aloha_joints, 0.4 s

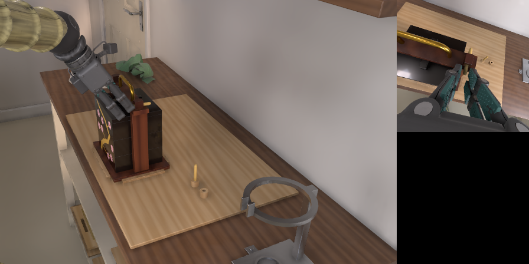R joints 154 37 55 131 -78 -57 72, 579 -57 1079, 52 12 -84, 22 -97 0, 18. Torso joints 477. Base. Camera 523 -967 1517, 23 84 -49, 97 -25 4
[2.688, 0.647, 0.965, 2.289, -1.356, -0.992, 1.261, 0.16, 0.477, 0.000, 0.000, 0.000]

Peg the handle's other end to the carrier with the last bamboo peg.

[2.716, 0.690, 0.992, 2.323, -1.305, -1.029, 1.233, 0.16, 0.477, 0.000, 0.000, 0.000]
